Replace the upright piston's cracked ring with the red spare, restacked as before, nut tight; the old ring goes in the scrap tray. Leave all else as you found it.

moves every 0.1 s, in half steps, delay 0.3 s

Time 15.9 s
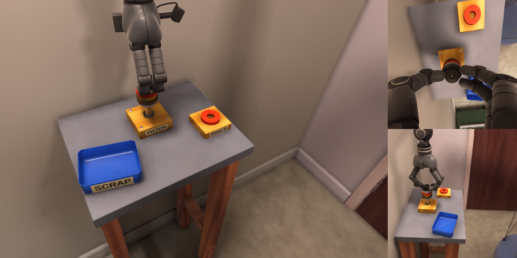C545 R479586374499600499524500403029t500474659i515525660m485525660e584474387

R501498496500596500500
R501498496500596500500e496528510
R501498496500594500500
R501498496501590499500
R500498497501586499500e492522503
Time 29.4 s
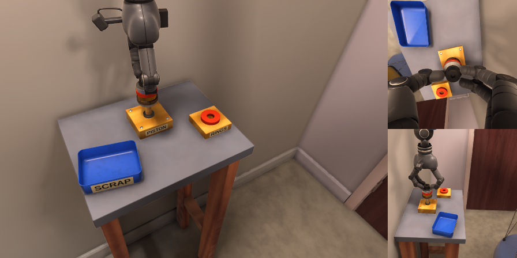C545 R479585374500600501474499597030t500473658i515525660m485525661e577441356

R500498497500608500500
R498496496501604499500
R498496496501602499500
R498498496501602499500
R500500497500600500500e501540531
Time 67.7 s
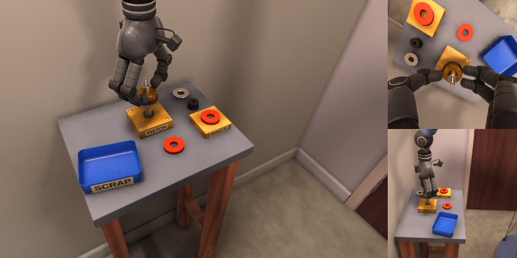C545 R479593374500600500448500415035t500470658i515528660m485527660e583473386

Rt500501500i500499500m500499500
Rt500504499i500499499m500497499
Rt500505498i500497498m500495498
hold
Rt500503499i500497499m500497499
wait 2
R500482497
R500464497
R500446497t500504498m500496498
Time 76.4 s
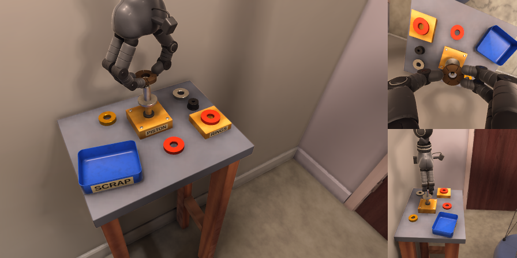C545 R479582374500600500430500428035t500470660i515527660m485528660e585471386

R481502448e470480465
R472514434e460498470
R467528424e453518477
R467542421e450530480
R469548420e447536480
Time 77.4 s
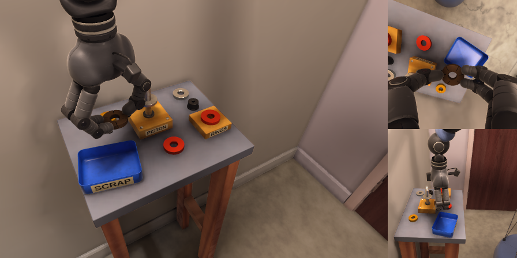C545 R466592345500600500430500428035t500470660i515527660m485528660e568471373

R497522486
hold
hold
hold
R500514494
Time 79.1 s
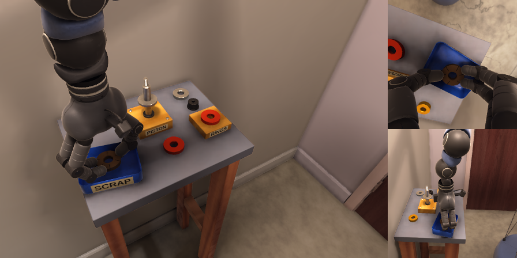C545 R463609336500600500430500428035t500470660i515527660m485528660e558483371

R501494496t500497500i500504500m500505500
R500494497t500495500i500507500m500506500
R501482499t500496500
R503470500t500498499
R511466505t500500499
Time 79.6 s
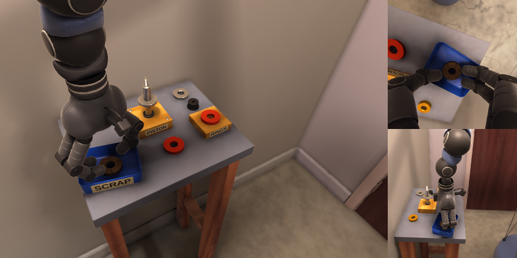C545 R463608336500600500430500428040t500467660i515529661m485530661e559482370

R523466514
R539468526m500500499
R556474537e550478534
R566480547e560480541
R575482552e569486547
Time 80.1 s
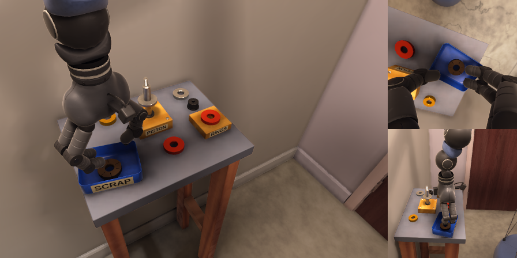C545 R465601338500600500430500428049t500464659i515535661m485535661e563478372

R578488552e572492547
R576490554e572492544
R578494555e572496544
R576498554e572500541
R576502554e572502538
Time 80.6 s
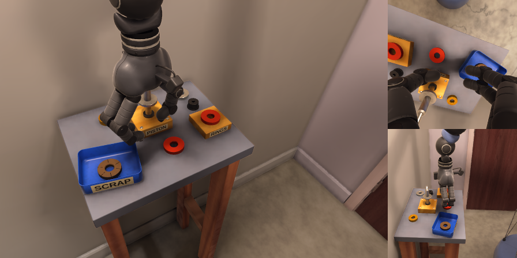C545 R484596351499600500430499428048t500464659i515535661m485535660e581472384

R575504552e570508537
R569510547e566508533
R559516540
R544520529
R527524518
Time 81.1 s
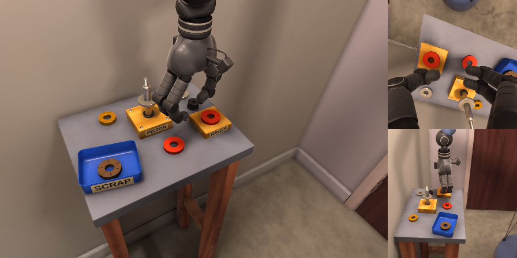C545 R506597367499600500430499428048t500464659i515535661m485535660e603471396

R513514507
R503502500
hold
hold
R504514496
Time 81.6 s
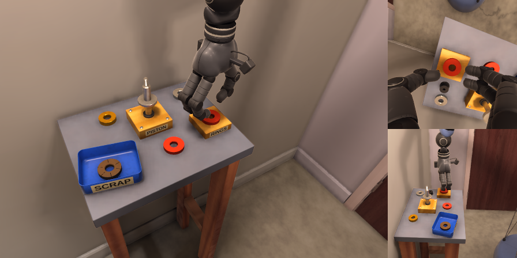C545 R516603375500600500430500428048t500464659i515535661m485535660e613474401

R506530494
R504532496
R501524496e493514504
R501512496
R500502497
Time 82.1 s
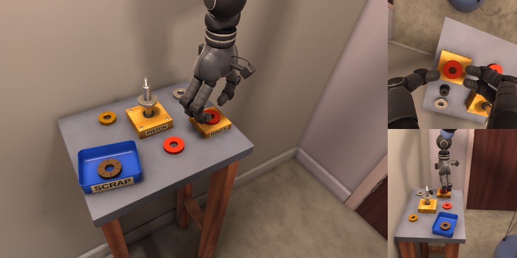C545 R517606375500600500430500428048t500464659i515535661m485535660e612477402

hold
hold
hold
R500496497
hold
R500494497
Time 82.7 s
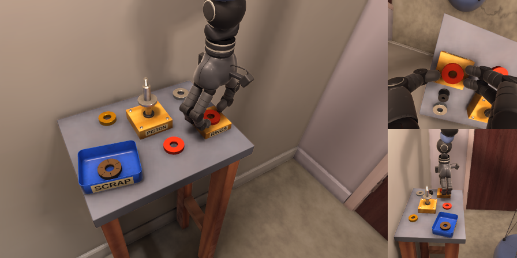C545 R517610375500600500430500428048t500464659i515535661m485535660e611478402

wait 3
R500500497
R500506497
R500508497
R501508499
R501506499
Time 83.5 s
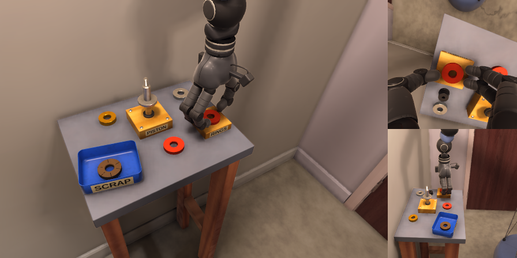C545 R517610375500600500430500428048t500464659i515535661m485535660e611478402

R500504497
R500496497
hold
hold
Ri500499500
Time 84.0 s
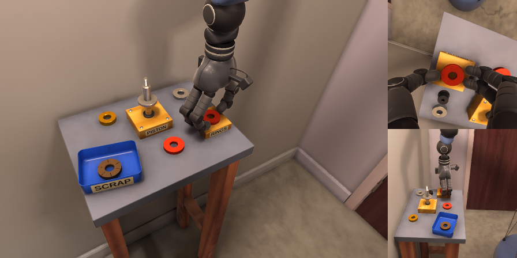C545 R517612375500600500430500428048t500464659i515535660m485534660e611480403

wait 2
R500496497t500505500i500495500m500495501
hold
R500496497t500504500i500495500m500495500
Rt500506500i500495500m500495500
Ri500495500m500495500
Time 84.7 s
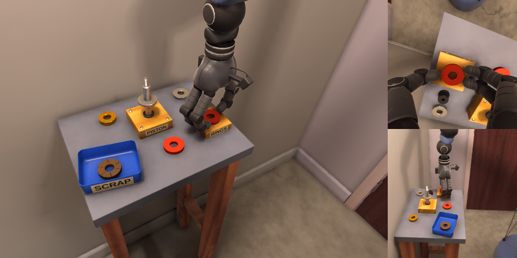C545 R517611375500600500430500428044t500466659i515532660m485533660e611479403

Rt500499500i500499500m500499500
Rt500502498i500497498m500497498
hold
Rt500504499i500497499
Rt500505498m500497499
R500490497i500497499m500496499
R500478497t500505498i500496499
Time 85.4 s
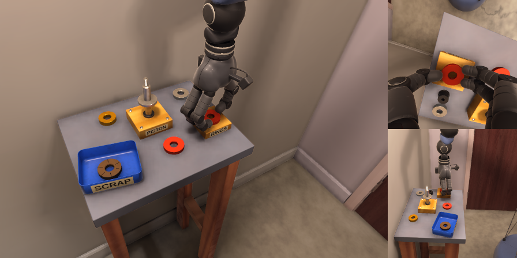C545 R517611375500600500430500428037t500469659i515528660m485529660e611479403

R493464499t500506498m500495498
R480452498
R465442497t500507498i500495498m500494498
R449438495e465468472
R435438496t500508497i500494498m500493498
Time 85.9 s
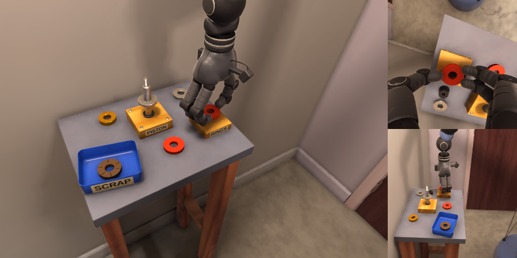C545 R516606375500600500430500428037t500469659i515528660m485529660e612477402

R429438496
R426440496t500509496i500493497
R424444496
R426450496t500510496i500492497m500492497
R433460497e445486462
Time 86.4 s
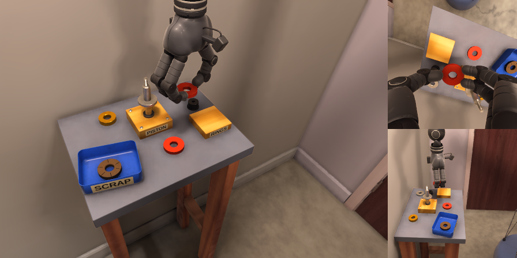C545 R500589375500600500430500428036t500469659i515528660m485529660e603469394

R445474497
R456490497t500511495i500491497m500491497
R472500498
R489500497501500501500t500512494i500490496m500490496
hold
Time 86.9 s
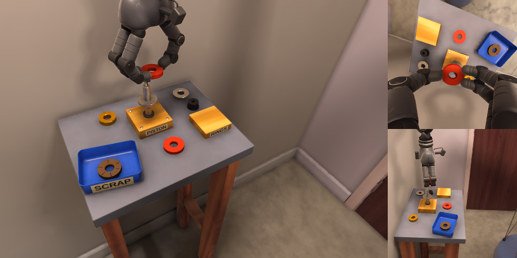C545 R481579374500600500430500428036t500470659i515528660m485529660e588464384

hold
Rt500513494i500490496m500489496
R500504497
R501520496t500514493i500489495m500488495
R501530496
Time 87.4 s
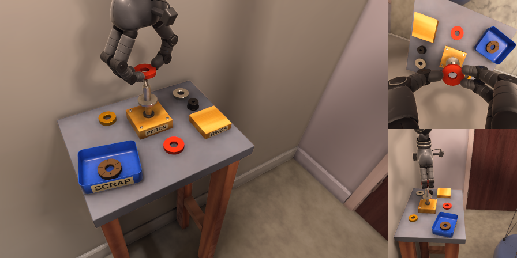C545 R479580374500600500430500428035t500470659i515528660m485528660e585465383

R501534496
R501532496t500515492i500488495m500487494
R500528497
R500518497
R501506496t500516492i500487495m500486494
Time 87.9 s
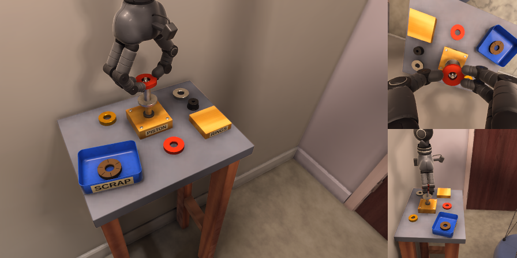C545 R479587374500600500430500428035t500470659i515527660m485528660e584469384

hold
hold
R501514496
R501524496e490514502
R501530496
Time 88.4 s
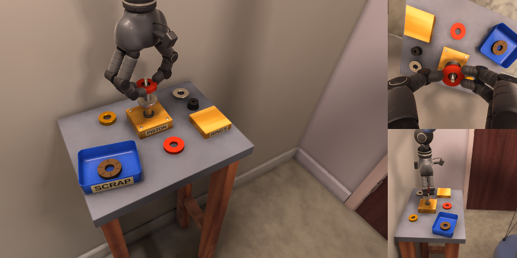C545 R479590374500600500430500428034t500471658i515527659m485528660e583471385

R501532496
R501532496
R501528496
hold
hold
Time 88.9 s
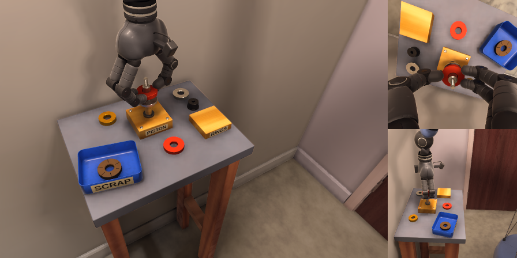C545 R479595374500600500430500428034t500471658i515527659m485528659e582473386

R501508496
hold
R501506496t500512495i500490497m500489496
R501502496t500504499i500496499m500496499
R501498496t500499500i500501500m500501500
R503498497t500498500i500502500m500502500
R501498499t500497500i500503500m500503500
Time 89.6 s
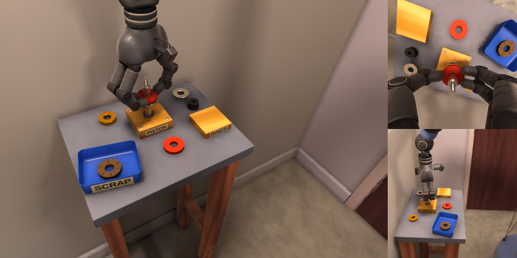C545 R479597374500600500430500428034t500470658i515527659m485528659e582475386

Ri500503500m500503500
R501496496t500498500
R500484497
R499474499i500501500
R500480497i500501500
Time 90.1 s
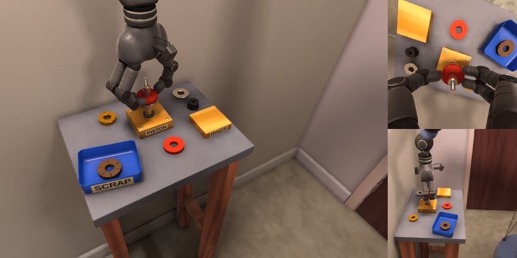C545 R479596374500600500430500428041t500467658i515530659m485531660e582475386

R500490497t500500501i500501501
Rt500500501i500501501
Rt500506501i500496501m500496501
Ri500495500
Ri500495500m500495500
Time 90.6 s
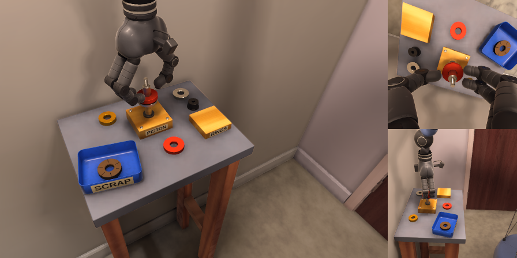C545 R479593374500600500430500428043t500466658i515531659m485532660e583473386

Rt500503500i500495500m500495500
Rt500502500i500496500m500495500
Rt500502500
Rt500498500i500499500m500499500
Rt500503498i500496498m500497498
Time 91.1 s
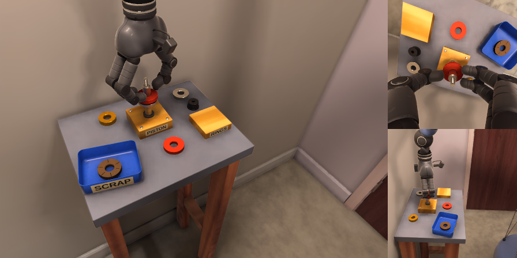C545 R479593374500600500430500428032t500472659i515527660m485527660e583473386

Rt500502500i500499500m500499500
Rt500503499i500497499m500497499
Rt500501501i500501501m500501501
hold
R500500497
